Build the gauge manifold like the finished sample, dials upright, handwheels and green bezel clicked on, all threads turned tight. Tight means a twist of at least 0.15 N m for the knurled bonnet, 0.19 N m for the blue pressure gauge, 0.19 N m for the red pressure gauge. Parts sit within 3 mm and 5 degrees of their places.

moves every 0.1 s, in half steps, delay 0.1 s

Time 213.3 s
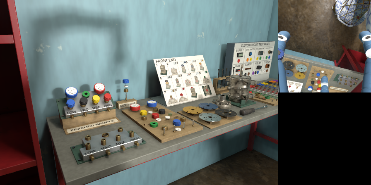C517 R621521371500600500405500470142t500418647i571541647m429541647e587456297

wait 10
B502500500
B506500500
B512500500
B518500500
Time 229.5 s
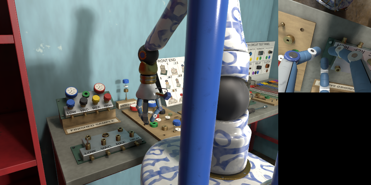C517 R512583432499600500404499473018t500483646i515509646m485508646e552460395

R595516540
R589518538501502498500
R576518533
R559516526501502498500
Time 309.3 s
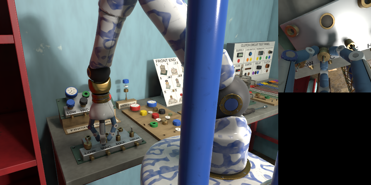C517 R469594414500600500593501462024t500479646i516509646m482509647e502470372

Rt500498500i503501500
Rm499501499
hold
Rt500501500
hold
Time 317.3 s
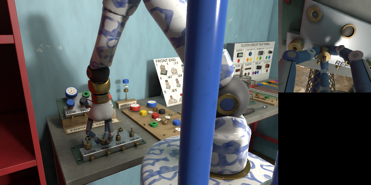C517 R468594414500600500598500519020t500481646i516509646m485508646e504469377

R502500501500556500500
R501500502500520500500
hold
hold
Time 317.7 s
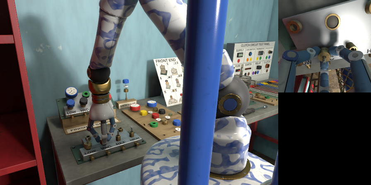C517 R468595414499600500597501474020t500481646i515509646m484508646e502470374

Rt500515492i482490489m520490488
Rt500505498i494496497m507496497
Rt500499500i501500500m499500500
Rt500499500i501501500m499501500
R502500501t500499500i502501500
Rt500498500i502501500m499501500
Ri502501500m499501500
Rt500498499m499501499
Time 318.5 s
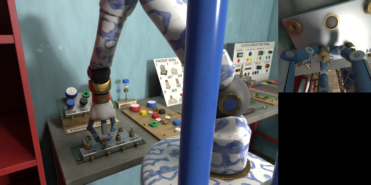C517 R469594414500600500597500474027t500477646i518510646m481509647e502470374

hold
Rt500500499i502501500m498502500
R500498500500492500500t500500501
R500498500500458500500
R500498500498422499500i501501500m499501500
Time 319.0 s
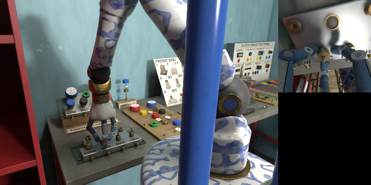C517 R469594414500600500598500481031t500476646i520511646m479511646e502470374

R500498500499400498500
R500500500500386500500m500501500
R500500500500382500500
R502500501498384499500
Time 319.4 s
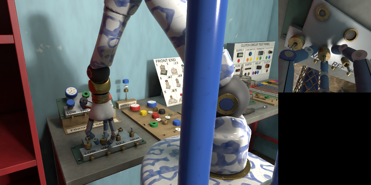C517 R469594414500600500584500555032t500476647i521512646m479512646e506469379

R500500500498382499500
R500500500498382499500
R500500500498382499500
R500500500498384499500
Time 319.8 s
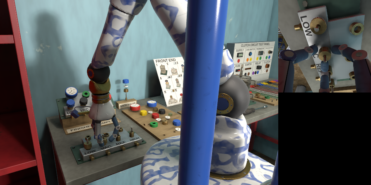C517 R469594415500600500510500599032t500476647i521512646m479512646e509468385

R500498500498384499500
R500498500498384499500
R500500500498382499500
R500500500498382501500
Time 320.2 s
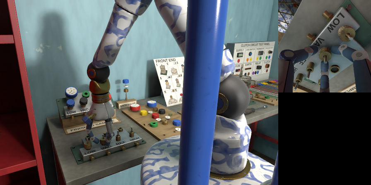C517 R469594415500600500429500571032t500476647i521512646m479512646e513468391

R501500498499382502500
R501500498500384500500
R500500500500382500500
R499500502498384499500
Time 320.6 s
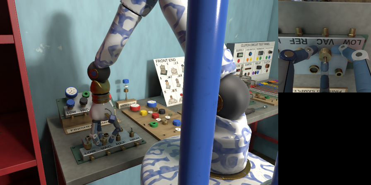C517 R469594414500600500400500490032t500476647i521512646m479512646e517469397

R500500500498382499500
R499500498500384500500
R500500500500382500500
R500500500500382500500
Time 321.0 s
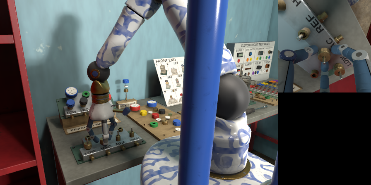C517 R469594414500600500445500417032t500476647i521512646m479512646e521470404

R500500500499382502500
R500498500499384502500
R500500500500384500500t500499500
R500500500500382500500
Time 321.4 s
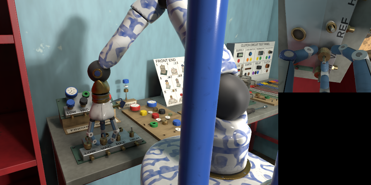C517 R469594415500600500530500404032t500476647i521512646m479512646e525473411

R500500500500390500500
R501500498500408500500
R500500500500444500500
hold
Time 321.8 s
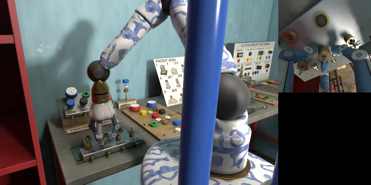C517 R469594414500600500587500450033t500475647i521512646m479512646e529477418

hold
R501500498500500500500
Rt500503500i499499500m502499500
Rt500505500i497498500m504498500
Rt500505500
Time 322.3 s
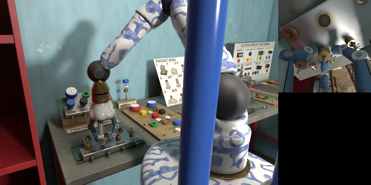C517 R469594414500600500589500454032t500476647i521512646m479512646e529478419

Rt500505500i497498500m504498500
Rt500499500i497498500m504498500
Rt500499499i496498500m504498500
R500500500t500506498i496498498m504497498
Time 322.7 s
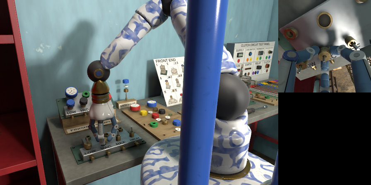C517 R469594414500600500588500453025t500478647i517510647m484510647e529478419

Rt500515494i487492492m513492492
Rt500522490i478487486m522487485
Rt500522489i475485484m525486483
R500498500500506500500i476485484
R500498500500538500500
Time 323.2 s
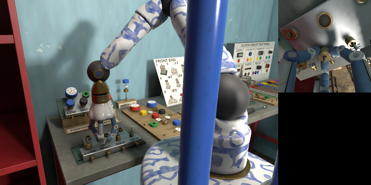C517 R469594415500600500588500453020t500482646i516510646m485509646e529478419

R502498501500574500500m524485484
R502498501500598500500m523484484
R502498501500606500500
R502498501500610500500
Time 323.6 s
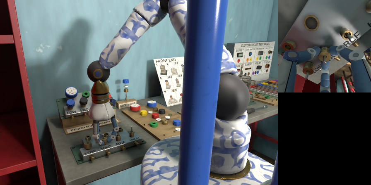C517 R469594415500600500557500418020t500482646i516509646m486510646e527475415

R502498499500610500500
R502500499501612498500
R502500499499612498500
R504498499498610499500
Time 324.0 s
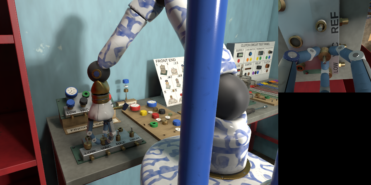C517 R468594415500600501477500403020t500482646i516509646m485509646e523472407

R504500499500610500500
R502500499501612498500
R502500499501612498500
R502500499500610500500
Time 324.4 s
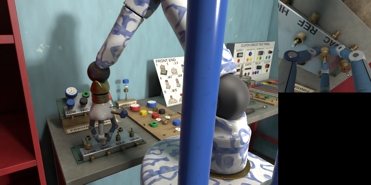C517 R468594415500600500412500452020t500482646i516509646m485510646e519470401

R502500499500612500500
R502500499500612500500
R502500499500612500500
R502500499500610500500i475487484m522483483
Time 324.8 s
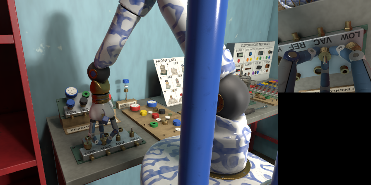C517 R469594415500600500406500533020t500482646i516509646m486510646e515469395

R502500499501612498500
R502500499501612498500
R502500499502612501500
R502500499502610501500
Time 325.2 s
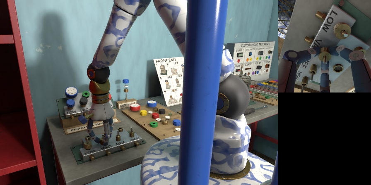C517 R469595415500600500462500592020t500482646i516510646m485509646e512468389

R502500501500610500500
R502500501500612500500
R502500501502612499500
R502500501502610499500
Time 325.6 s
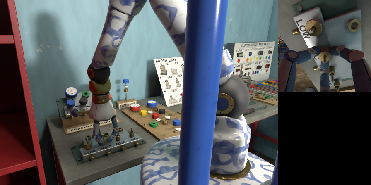C517 R469595414500600499543501590020t500482646i516509646m486509645e508468384

R502500501502612501500
R502500501502610501500
R501500502502610501500
R503500503502598501500
